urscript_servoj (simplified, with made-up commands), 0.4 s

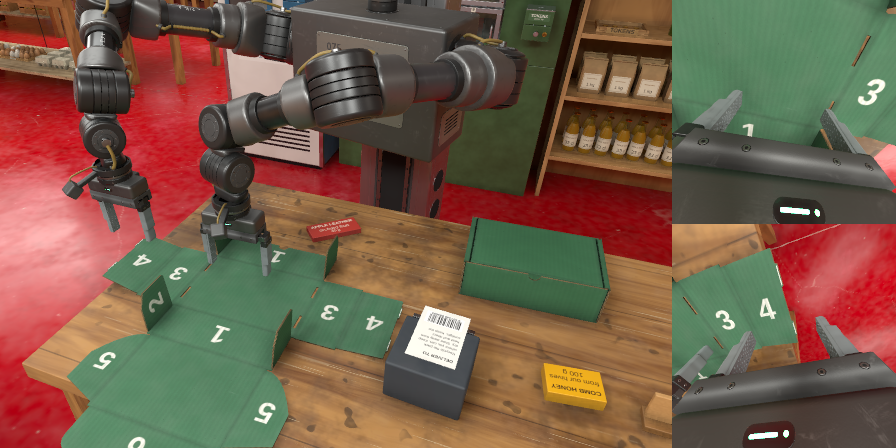R joints 109 32 -124 96 -63 15 -37, 550 -279 70, -1 4 -100, 17 -98 -4, 85. L joints 101 -12 -116 85 -63 13 23, 474 -63 32, 0 0 -100, 26 -97 0, 110. Torso joints 671. Base. Camera 1037 536 665, -69 -45 -56, -55 83 1
right: servoj([1.8957, 0.5646, -2.1718, 1.6812, -1.0915, 0.2573, -0.6496])
right: rq_move(59)
left: servoj([1.7657, -0.2168, -2.0259, 1.4812, -1.0936, 0.2308, 0.3982])
left: rq_move(1)
set_torso([0.671])
set_base([0.000, 0.000, 0.0000])

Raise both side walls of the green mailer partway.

right: servoj([1.8586, 0.5557, -2.1846, 1.6503, -1.0598, 0.2356, -0.7177])
left: servoj([1.8547, 0.0603, -2.0137, 1.8197, -1.0788, 0.1643, 0.4211])
left: rq_move(58)
set_base([0.000, 0.000, 0.0005])
